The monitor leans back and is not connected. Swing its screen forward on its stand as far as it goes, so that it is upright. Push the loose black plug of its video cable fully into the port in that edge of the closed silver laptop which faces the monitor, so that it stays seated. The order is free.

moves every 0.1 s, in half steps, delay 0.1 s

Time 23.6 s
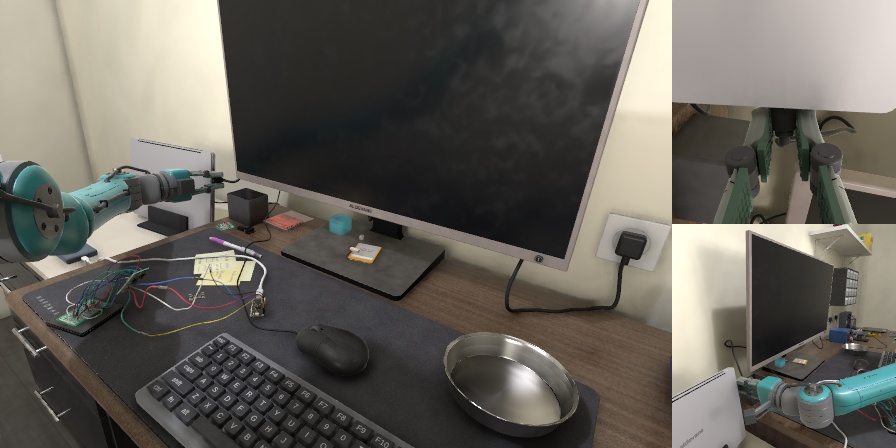C524 R429574483559511580497401516016

hold
hold
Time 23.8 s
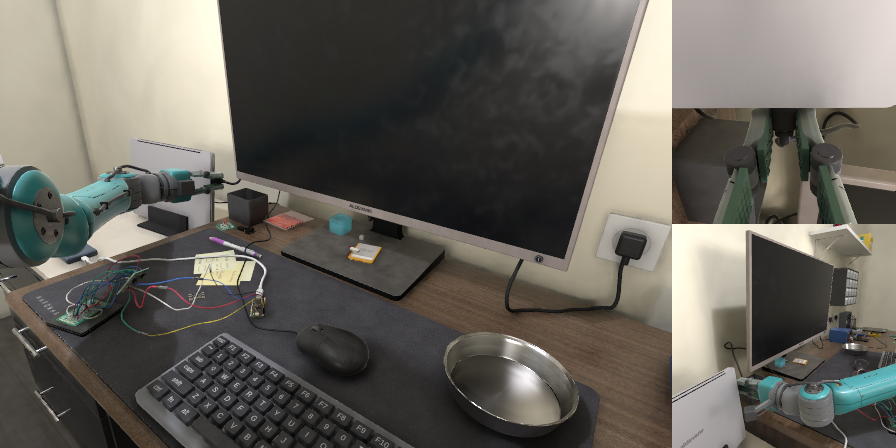C524 R429575483559513579504401513016

hold
R495504497508500514500
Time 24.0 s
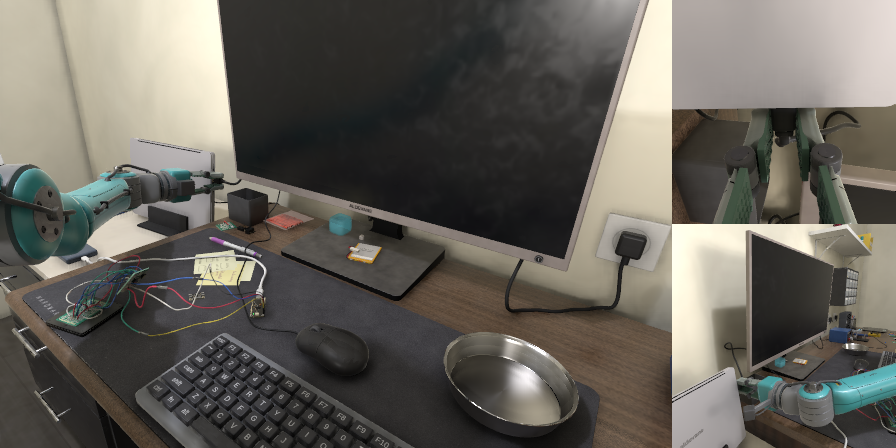C524 R429575483559513579504401513016

R493510498513502523500
R491508498504500505500
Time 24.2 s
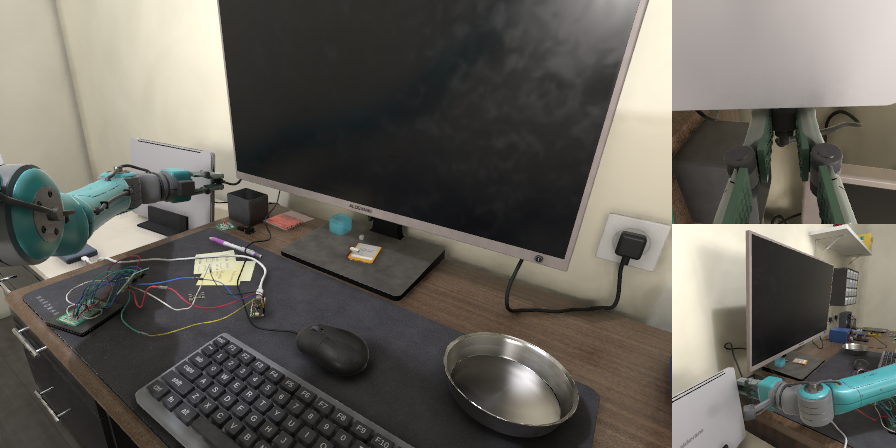C524 R429575483559513580508401510016

R489506499488496480500
R489502499481494468500
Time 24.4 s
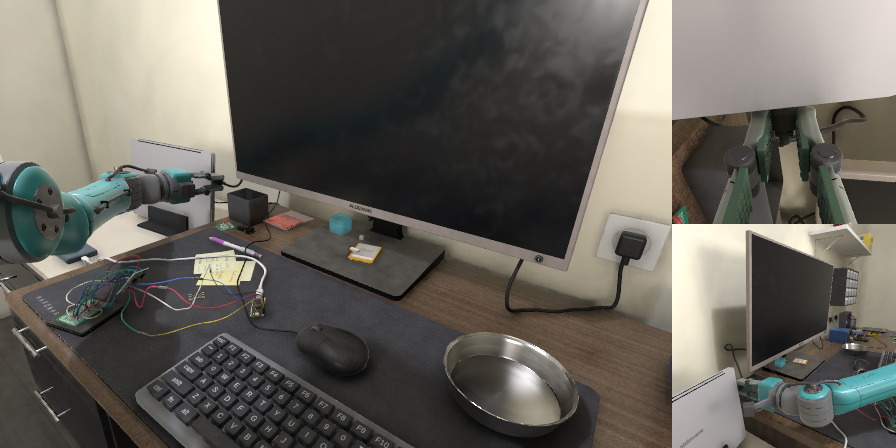C524 R429575483560513579512401507016

R491498498481494470500
R493500498492496494500
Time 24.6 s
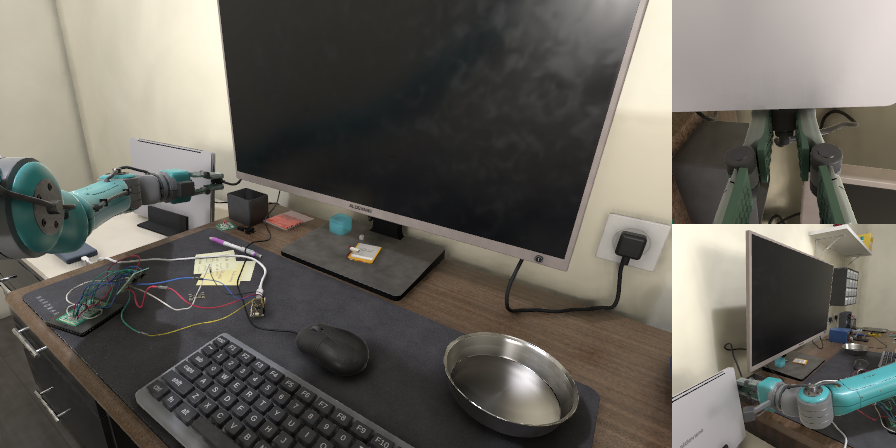C524 R429575483560511579501401513016

R495502497507500519500
R493508496515502531500
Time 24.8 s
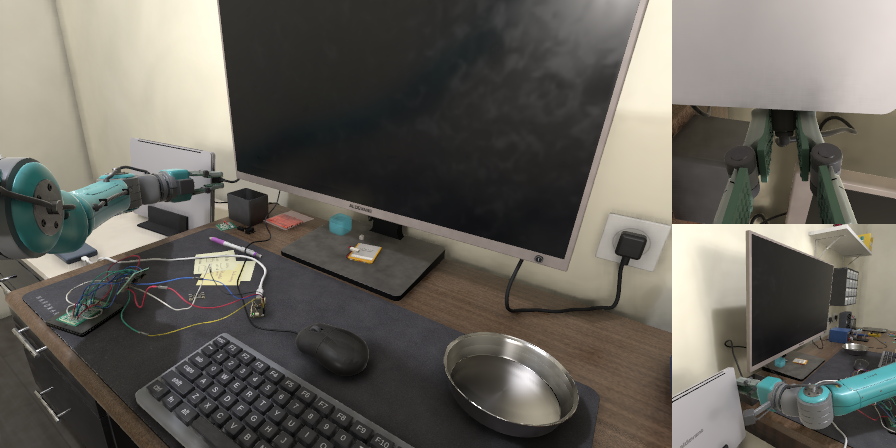C524 R429574484560511580497401516016

R491510496514502529500
R491508498502500506500
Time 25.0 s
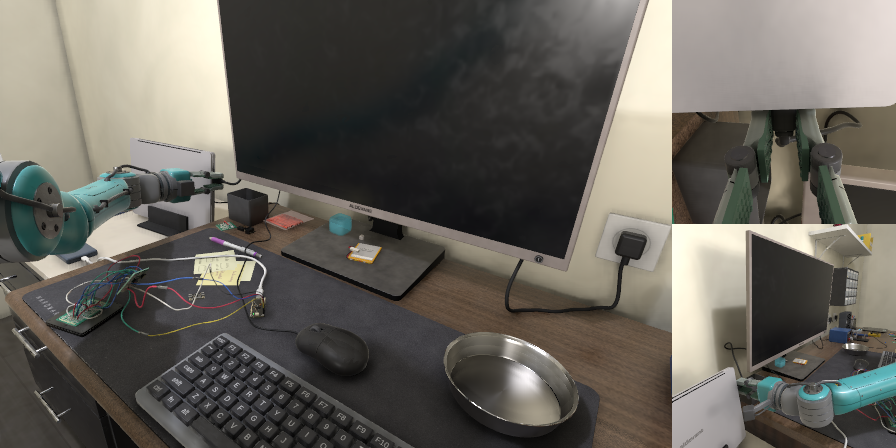C524 R429575483559513579508401510016

R491506498488496480500
R491502498481492468500
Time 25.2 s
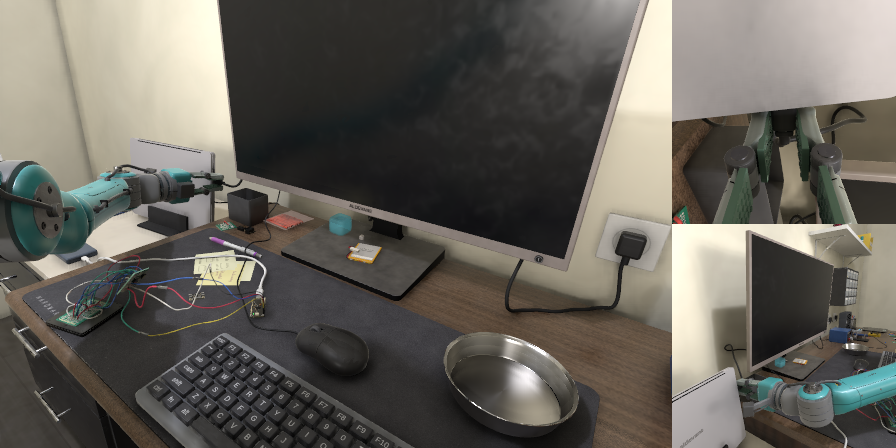C524 R429575483560514579512401508016

R491498498481492470500
R493500498494498493500
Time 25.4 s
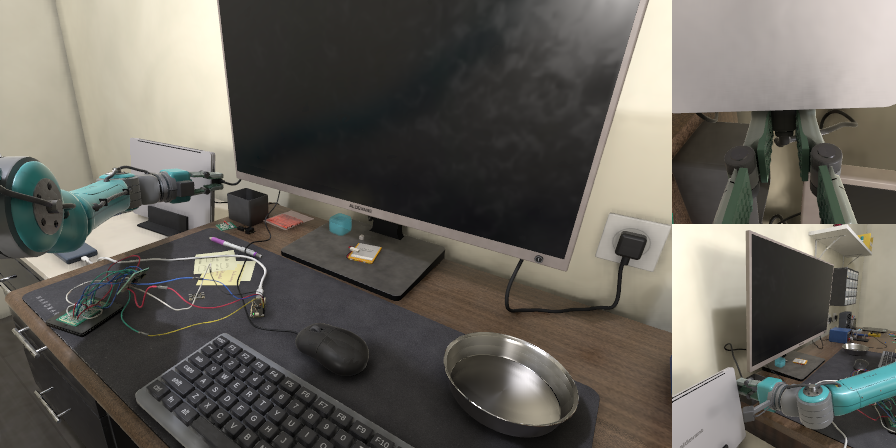C524 R428575484560511579501401513016

R495500497506500515500
R493504496510502522500
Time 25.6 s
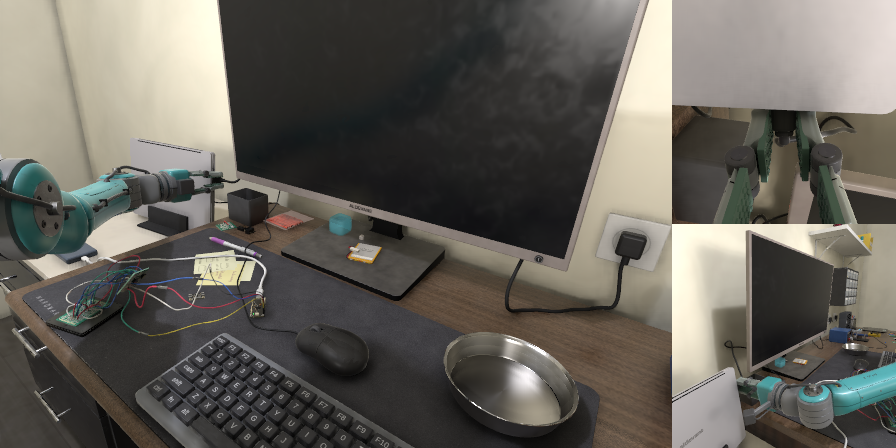C524 R429575484560511579498401515016

R493504496509502518500
R491506498502500508500
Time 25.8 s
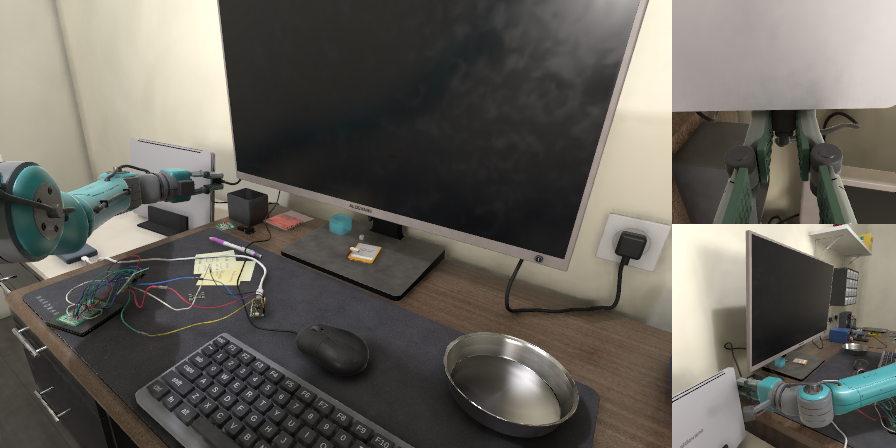C524 R428575483560513579506401511016

R491508498496496495500
R491506498492496488500
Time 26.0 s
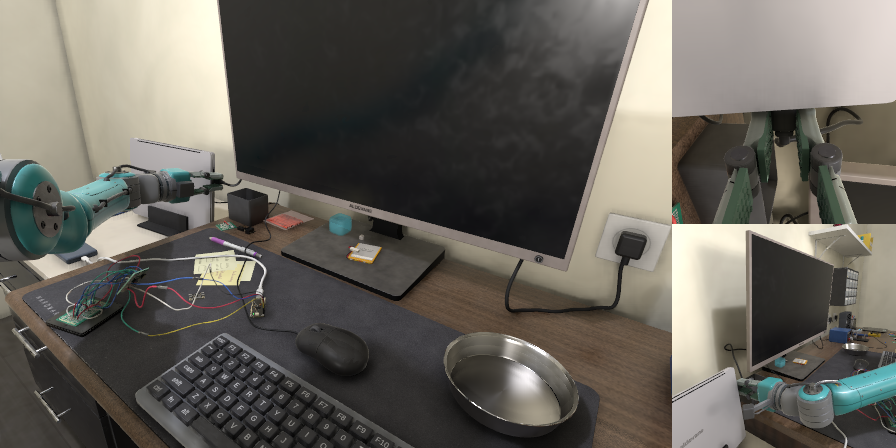C524 R428575483560513579509401510016

R491506498491496488500
R493502498495496495500
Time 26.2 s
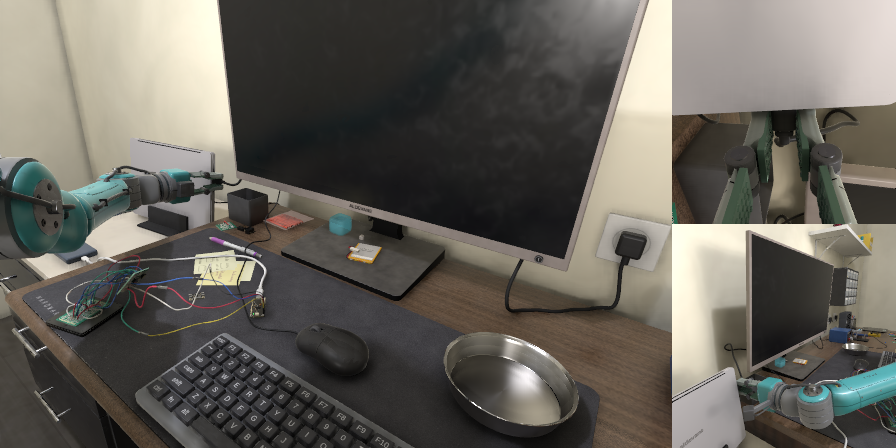C524 R428575484560512579505401511016

R495498497499498502500
R498496494499498504500
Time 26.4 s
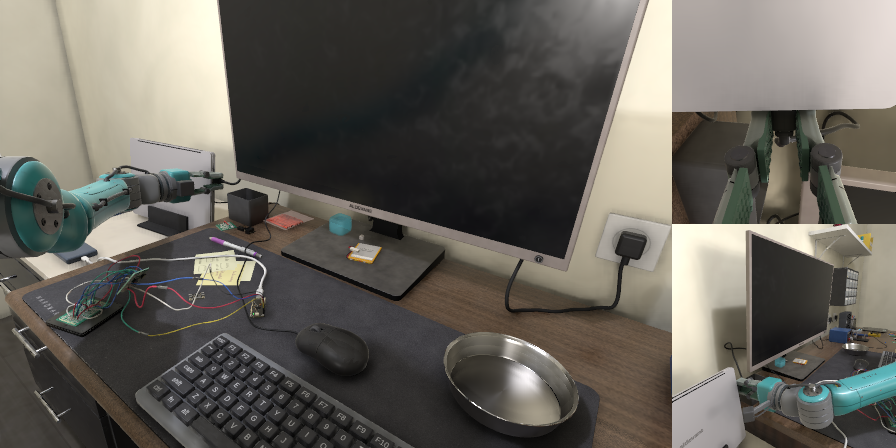C524 R428575484560512579503401512016

R500492494501498504500
R503492495502500501500
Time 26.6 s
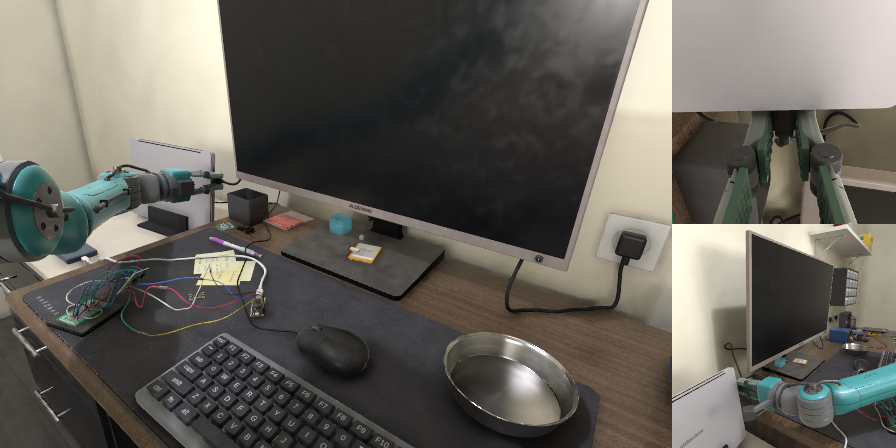C524 R428575483559513580505401513016

hold
R501492498
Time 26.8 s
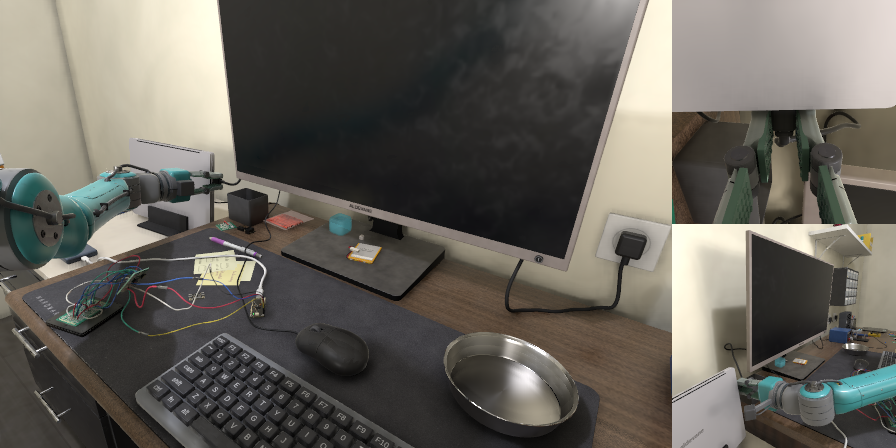C524 R428575483559513580506401512016

hold
R501492496500500500516
hold
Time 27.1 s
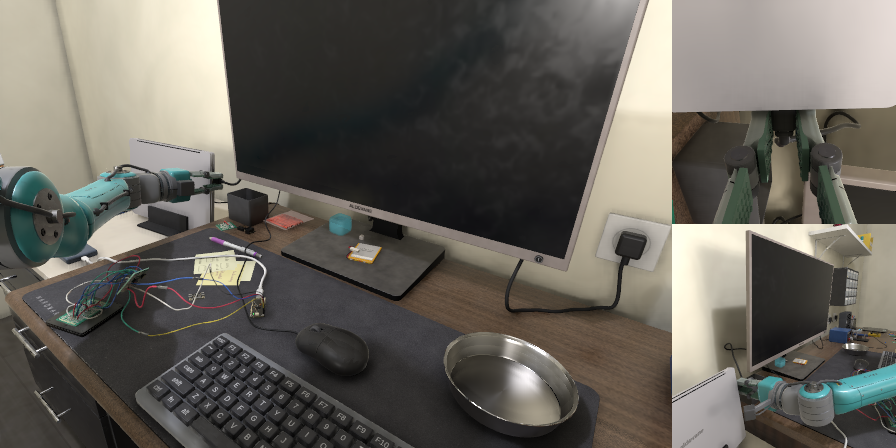C524 R428575483559513580506401512016

hold
hold
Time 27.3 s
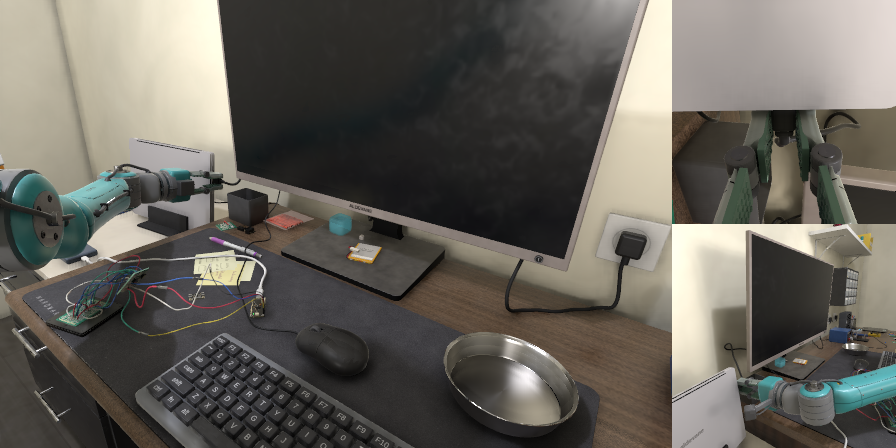C524 R428575483558514580506401513016

R501494498
hold
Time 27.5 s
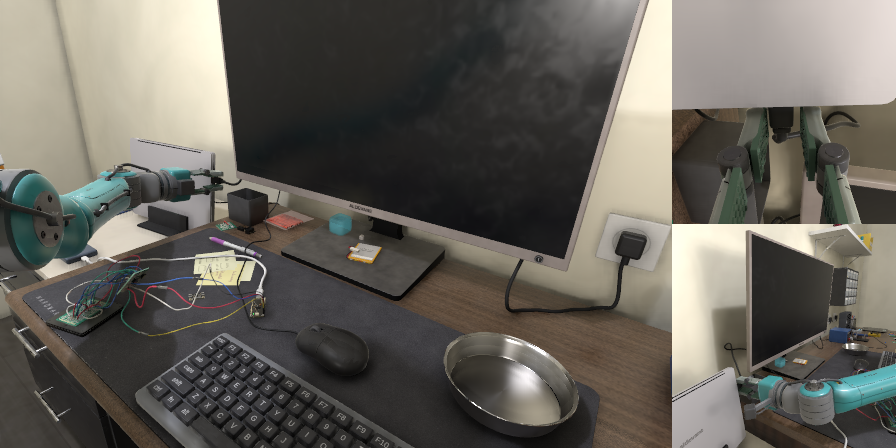C524 R429574483559513580506401513030

R499496496
R494492487
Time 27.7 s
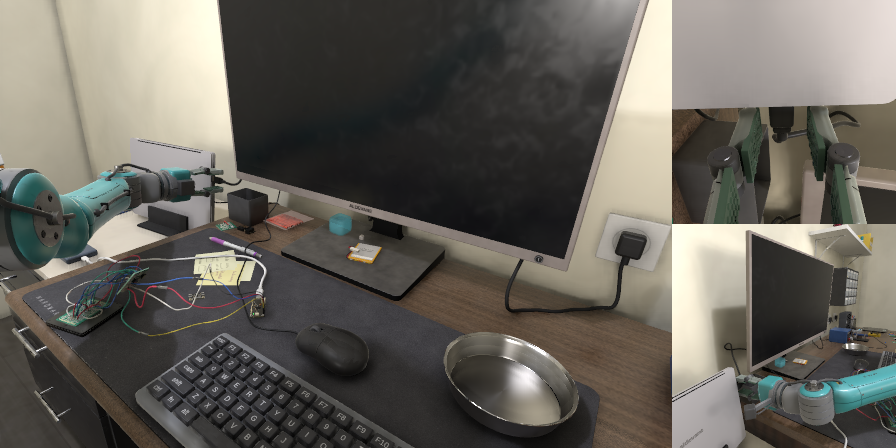C524 R429575483559513580506401513032

R485488477
R472478460
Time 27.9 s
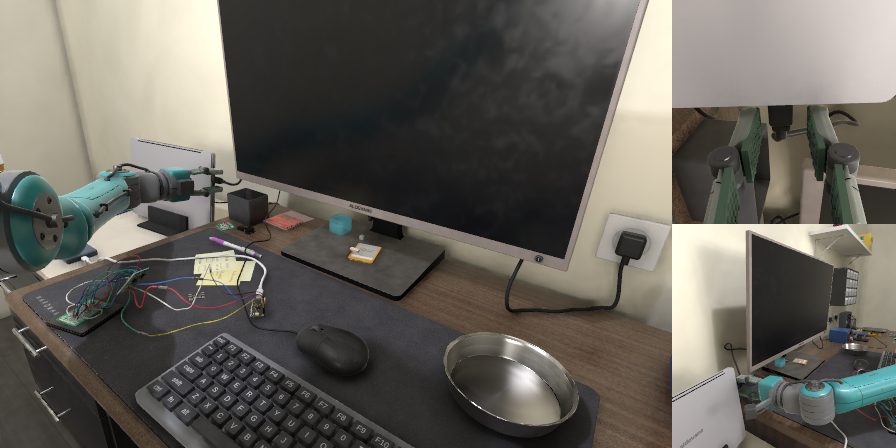C524 R428574482559513580506401512032

R462468446
R465466447
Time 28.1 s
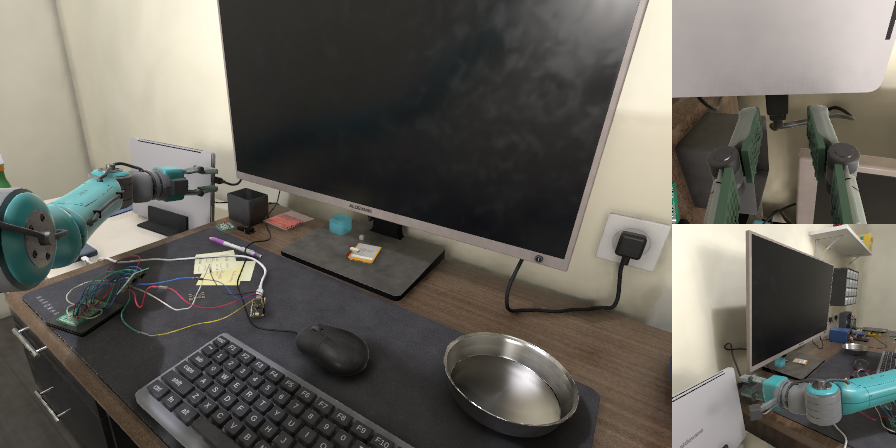C524 R425572479558514580506401513032

R472468460
R485480477502502499500
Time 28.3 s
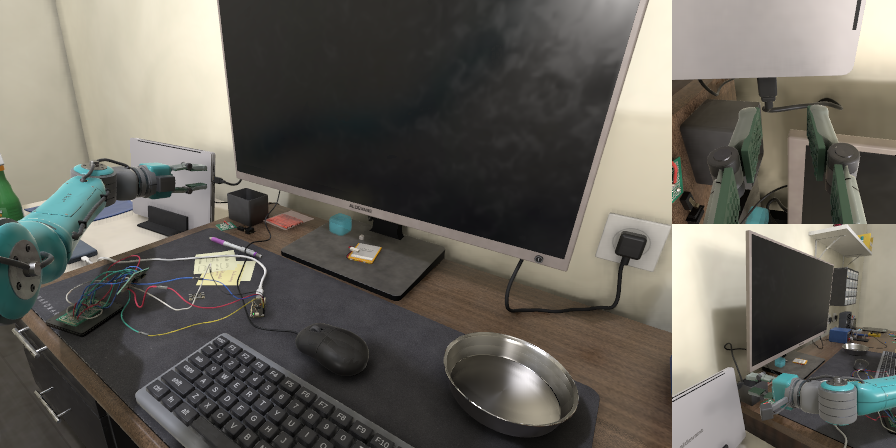C524 R421569473558514580506401513032

hold
hold
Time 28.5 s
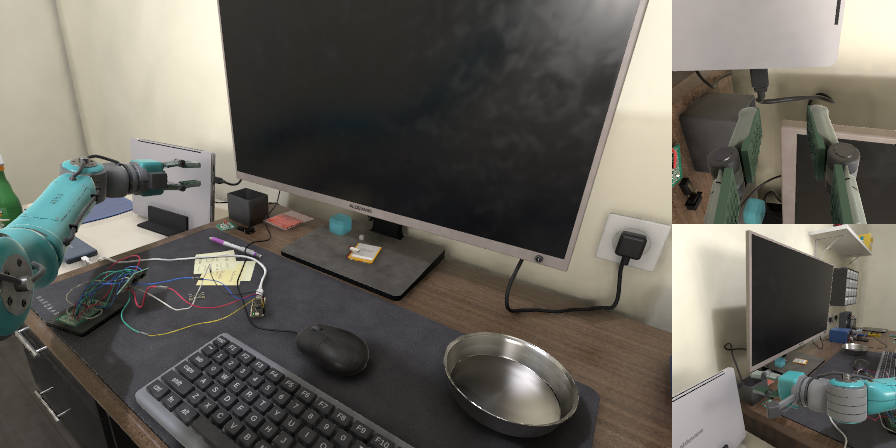C524 R419567470559513580506401512032

R501494498
hold
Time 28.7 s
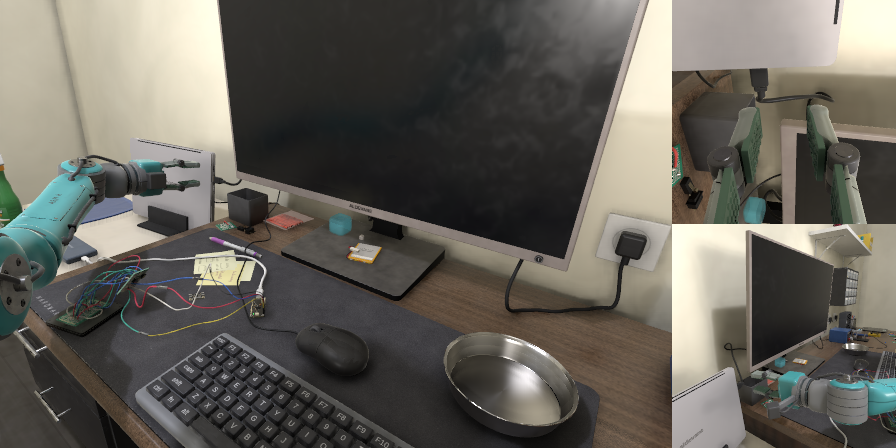C524 R419567470559513580506401512032

hold
hold
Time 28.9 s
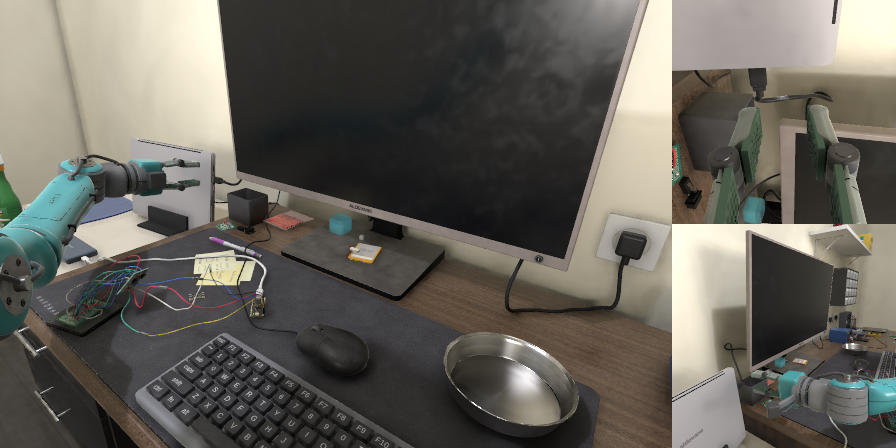C524 R419567470559513580506401512032

hold
hold
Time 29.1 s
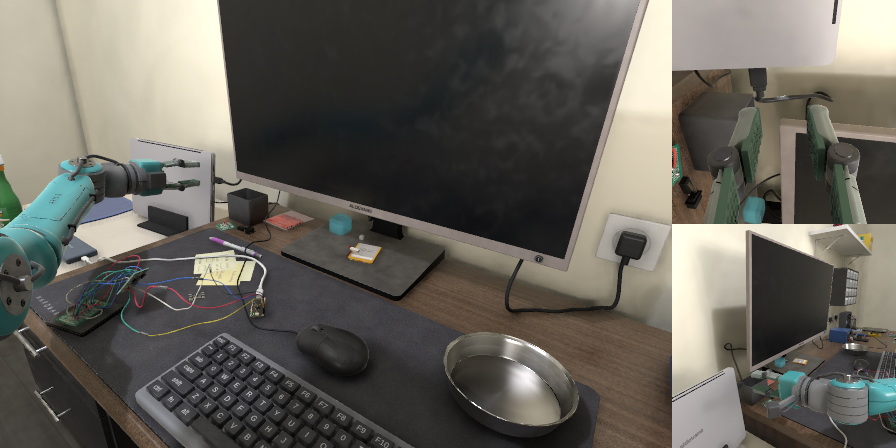C524 R419567470559513580506401512032

hold
hold
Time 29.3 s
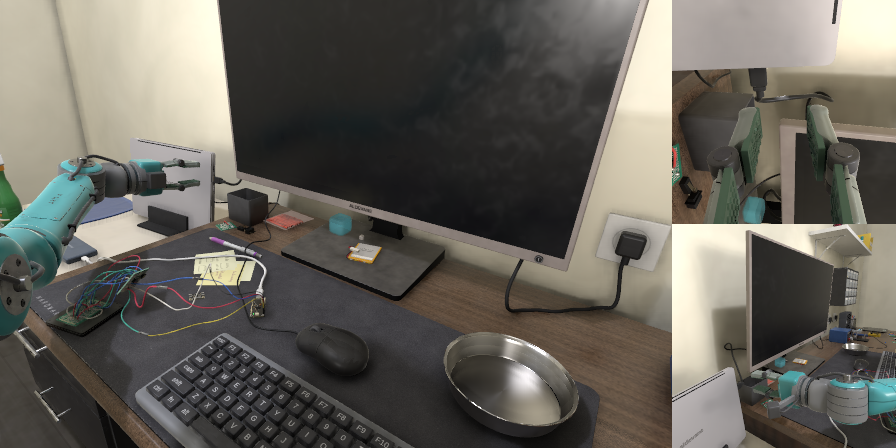C524 R419567470559513580506401512032

hold
hold
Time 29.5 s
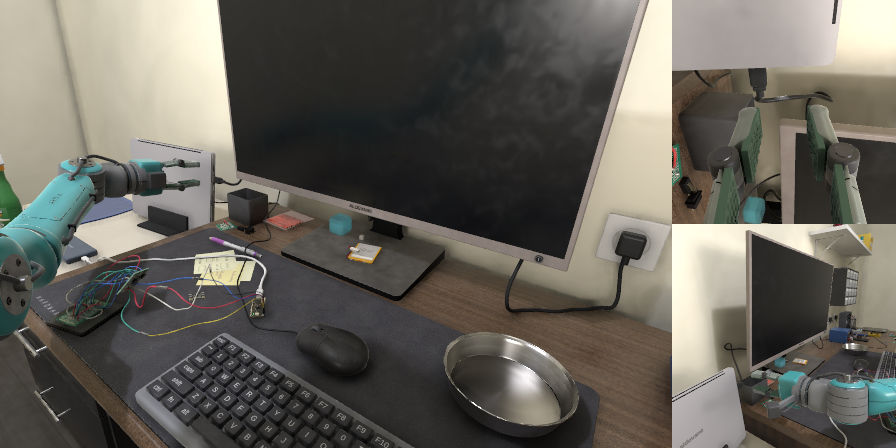C524 R419567470559513580506401512032

done
